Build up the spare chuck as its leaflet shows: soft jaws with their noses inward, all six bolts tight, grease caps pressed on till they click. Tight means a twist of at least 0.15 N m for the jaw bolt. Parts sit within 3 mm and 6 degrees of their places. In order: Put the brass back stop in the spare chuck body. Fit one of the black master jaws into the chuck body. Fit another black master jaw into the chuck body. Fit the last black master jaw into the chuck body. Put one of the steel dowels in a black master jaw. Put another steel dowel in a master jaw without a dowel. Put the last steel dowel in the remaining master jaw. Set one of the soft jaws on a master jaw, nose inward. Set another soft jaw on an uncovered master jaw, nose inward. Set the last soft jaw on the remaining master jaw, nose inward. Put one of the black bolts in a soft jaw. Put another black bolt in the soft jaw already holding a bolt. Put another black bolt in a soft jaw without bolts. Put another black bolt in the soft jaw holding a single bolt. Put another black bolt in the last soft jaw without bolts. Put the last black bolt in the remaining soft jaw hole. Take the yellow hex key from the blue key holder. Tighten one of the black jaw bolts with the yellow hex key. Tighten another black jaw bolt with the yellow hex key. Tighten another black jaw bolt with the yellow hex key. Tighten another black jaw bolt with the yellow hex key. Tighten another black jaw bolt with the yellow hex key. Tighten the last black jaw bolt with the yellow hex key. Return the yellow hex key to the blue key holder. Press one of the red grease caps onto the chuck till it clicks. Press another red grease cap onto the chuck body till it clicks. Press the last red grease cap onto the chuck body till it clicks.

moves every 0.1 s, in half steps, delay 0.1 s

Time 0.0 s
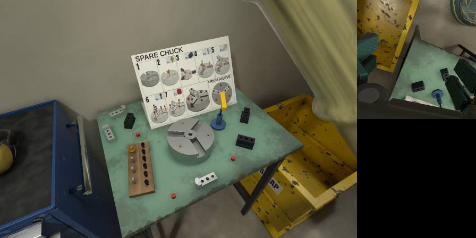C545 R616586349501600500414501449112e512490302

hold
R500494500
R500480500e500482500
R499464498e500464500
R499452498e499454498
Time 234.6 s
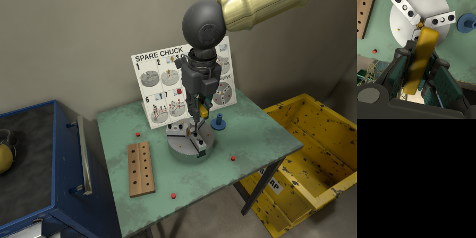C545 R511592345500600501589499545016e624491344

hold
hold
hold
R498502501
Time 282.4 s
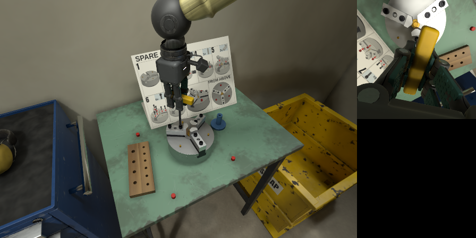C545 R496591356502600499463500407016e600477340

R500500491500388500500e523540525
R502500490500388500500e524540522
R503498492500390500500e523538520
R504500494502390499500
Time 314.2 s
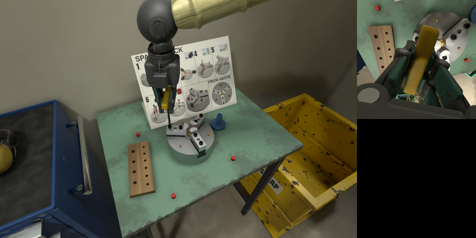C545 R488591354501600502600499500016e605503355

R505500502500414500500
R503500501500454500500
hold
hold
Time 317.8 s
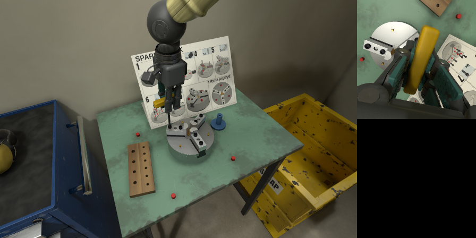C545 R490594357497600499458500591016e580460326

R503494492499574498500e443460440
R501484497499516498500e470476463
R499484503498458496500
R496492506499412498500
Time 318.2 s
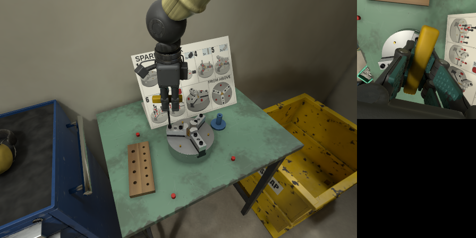C545 R491592356498600500495500600016e570452314

R495500509500390500500e563548568
R495500509502384499500e566556571
R494498505502384499500e557560566
R491498504500384500500e548558559
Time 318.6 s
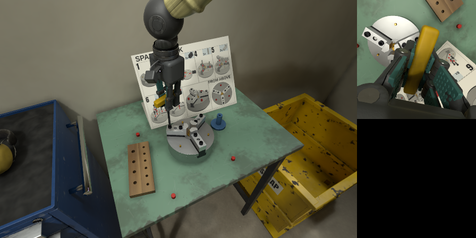C545 R490592358499600498423500564016e581460326

R490500502499384498500e539558555
R491500500501384497500e534556548
R490500498502384499500e528554542
R491498495500384500500e524550537
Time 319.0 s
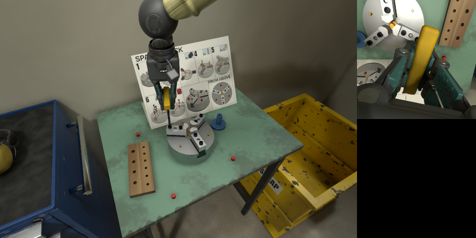C545 R488592358501600498402501482016e590473338

R493500494500384500500e521548535
R493500494500388500500e516544530
R495500494501390497500e515542526
R496500491501390497500e515540524
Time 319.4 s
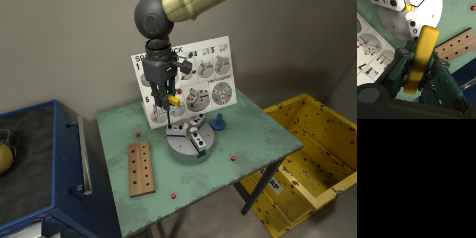C545 R486592357502600499449500414016e594483345

R498500490500388500500e516538521
R500500491500388500500e518534520
R503500492502390499500e517534518
R505500491502392499500
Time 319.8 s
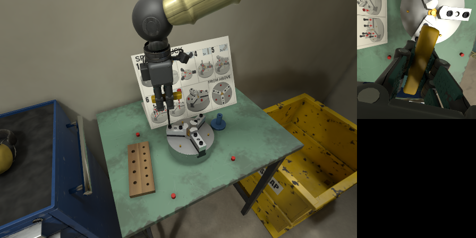C545 R486591356502600500530500405016e598491350

R505500491499394498500e518532514
R504500494499394498500e518534516
R507500497502396499500
R508500498502396499500e521532512
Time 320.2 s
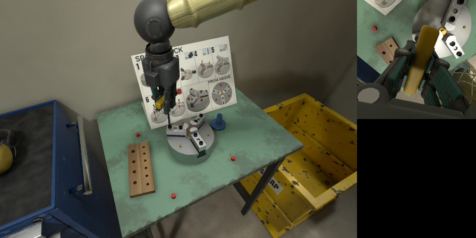C545 R487592354502600501590499456016e601498353

R507498497500394500500e521536512
R506500499499396498500e518532511
R507500501502398499500
R505500502502422499500
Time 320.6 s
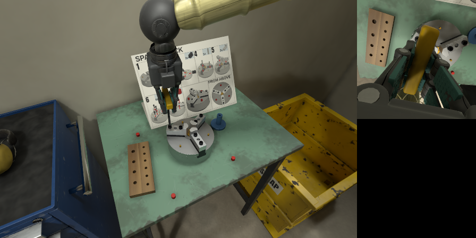C545 R489592354500600502595499532016e606505356

R503500501500462500500
hold
hold
hold
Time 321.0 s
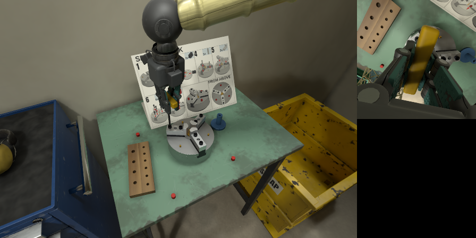C545 R490592354499600501583500556016e608507356

R499500498e502508504
R499504498
R500510500
R499512498500506500500
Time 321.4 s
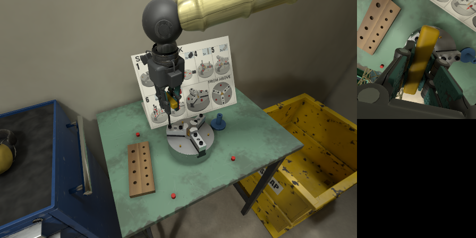C545 R490592354499600501583500556016e608508357

R496508497500542500500
R494504496500582500500e484480494
R492500497498600501500
R492500497498602501500e481474491
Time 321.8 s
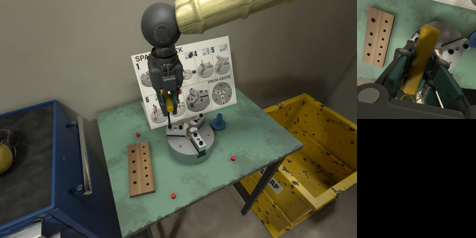C545 R489594354500600502598500518016e606506356

R491500500498604501500
R491500500498606501500e478472490
R492500502498606501500e480474490
R492500502498608501500e479472488
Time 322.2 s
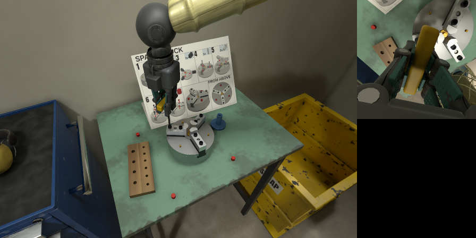C545 R487594354502600502582499443016e601500354

R494500505498608501500e481472487
R494500505498610501500e482470486
R494498507499612503500e483468483
R497498508499612503500e487466482
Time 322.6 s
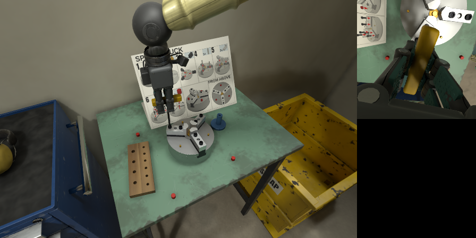C545 R486594356503600500513499401016e597493351

R500498509499612503500e487466482
R502498508501612502500e488464479
R503500507500612500500e486460475
R507500506500612500500e486458471
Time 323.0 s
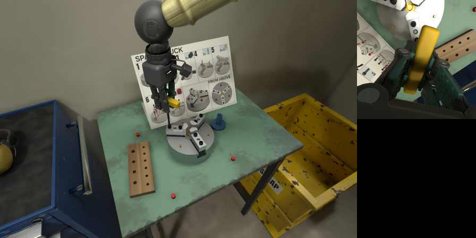C545 R486594358502600498435500424016e594486347

R509500505500614500500e486454469
R510500502500612500500e481450465
R509500500500612500500e475446461
R510500498501614497500e468444455
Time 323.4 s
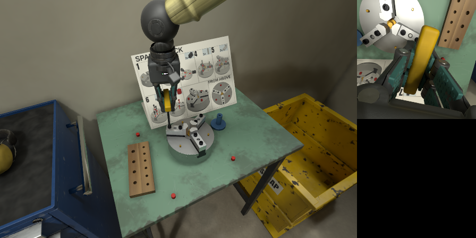C545 R488594359499600497400499499016e591476341

R509500496499616498500e461442450
R510500493499616498500e456440443
R508500489499616498500e446440437
R506500489499618498500e435440431
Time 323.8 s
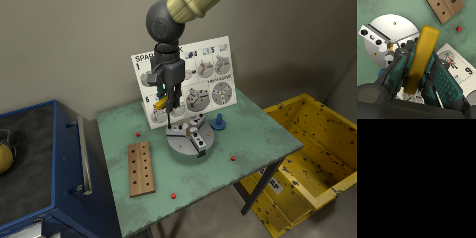C545 R490594358498600498435500576016e584464330

R504500489499618498500e426444426
R502494490499586498500e437456437
R500486496500530496500e463474460
R498482501500470496500e503496496
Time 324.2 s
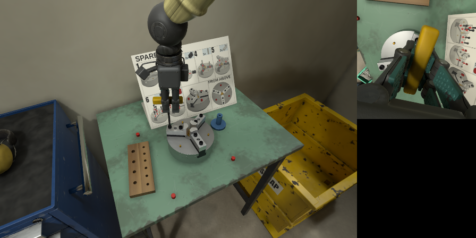C545 R491594356497600500501500600016e571453316

R498490505499418498500e541526540
R495500509498390501500e562546566
R494502511500384500500e563554570
R493500508502384499500e557558566
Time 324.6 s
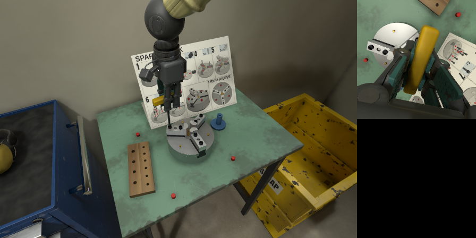C545 R490592357499600498443501582016e577457321

R492498502502384499500e550558560
R492498502499384498500e541558556
R492500502499386498500e534556548
R491500500500384500500e529554544
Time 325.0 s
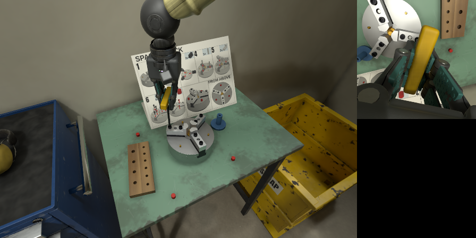C545 R488592358501600497400501508016e588469335

R491500495502384499500e525550539
R491498495502386499500e519548535
R493500494499388498500e516544530
R495500494499388498500e516542525
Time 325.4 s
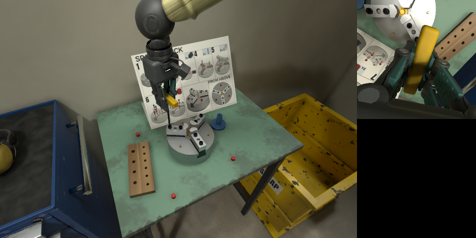C545 R487592358502600498429500429016e593480343

R496500491502388499500e515540524
R498500490502390499500e517538523
R500500491500390500500e516534519
R503500492499390498500e517534518
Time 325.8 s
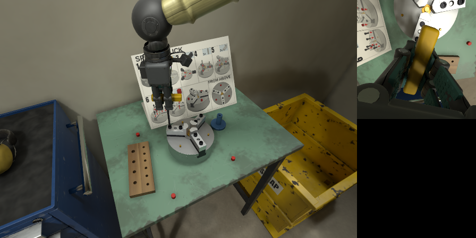C545 R486592356503600500506500400016e596489349

R502500490500392500500
R503500492502394499500e520532515
R506500493502394499500
R506500495500394500500e521532512
